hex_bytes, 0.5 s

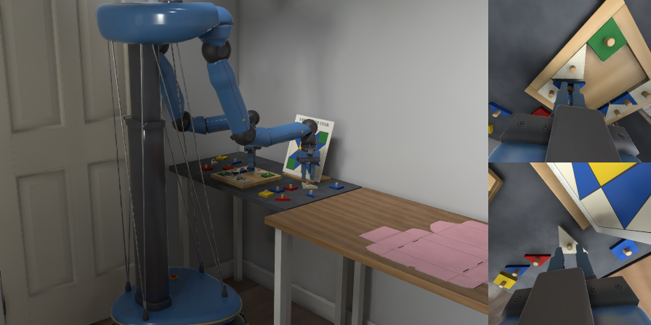R 281 764 2582, 0 100 0, 98 0 17, 26. L 35 758 2772, 0 100 0, -27 0 -96, 11. Base. Camera 810, 0 26 97, 100 0 0

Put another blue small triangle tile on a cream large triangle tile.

80A7FF89E800800800B9A80F7D388C800800800FFF800800800
